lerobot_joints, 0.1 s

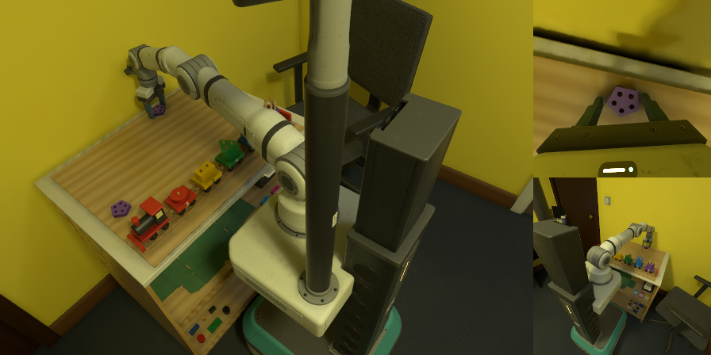R joints 8 75 33 2 68 -27, 831 -105 784, 8 3 -100, 30 -95 0, 70. Torso joints 444. Base. Camera -268 459 1620, 47 -48 -74, -77 -63 -9
{"j1.pos": 8.4, "j2.pos": 74.7, "j3.pos": 33.1, "j4.pos": 2.4, "j5.pos": 67.7, "j6.pos": -26.6, "grip.pos": 64, "t1.pos": 444.0, "forward.pos": 0.0, "left.pos": 0.0, "turn_left.pos": 0.0}

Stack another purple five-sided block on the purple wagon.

{"j1.pos": 8.4, "j2.pos": 74.4, "j3.pos": 33.7, "j4.pos": 2.4, "j5.pos": 67.3, "j6.pos": -26.6, "grip.pos": 27, "t1.pos": 444.0, "forward.pos": 0.0, "left.pos": 0.0, "turn_left.pos": 0.0}
